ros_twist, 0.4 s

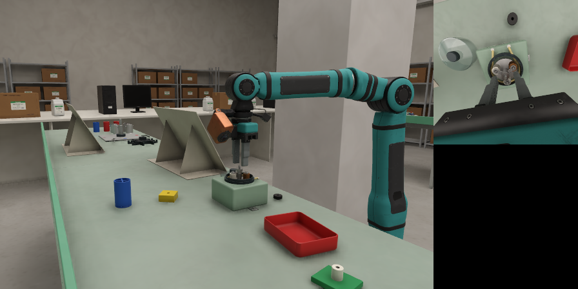R 647 -64 1032, 0 0 -100, -15 99 0, 34. Camera 1079 773 1248, -38 -91 -17, -92 39 0

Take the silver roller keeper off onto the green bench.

twist: {linear: {x: 0.000, y: 0.001, z: -0.026}, angular: {x: 0.00, y: 0.00, z: -0.01}}
gripper: {position: 0.034}
